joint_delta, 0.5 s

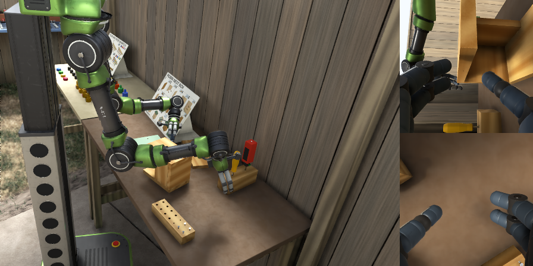R joints 16 10 100 37 -100 79, 573 -296 998, 31 -12 -94, -5 -99 12, 55, tips 0 -37 146, 12 35 146, -12 35 146. L joints 11 3 86 43 -106 -109, 426 82 998, -24 -97 -7, 4 6 -100, 35, tips 0 27 145, 12 -25 147, -12 -25 146. Torso joints 758. Base. Camera 137 -1235 1781, 27 83 -48, 96 -25 11

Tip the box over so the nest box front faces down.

R500500500500500500501t500500500i500500500m500500500 L478486488544529534501t500500500i500500500m500500500 B500500500
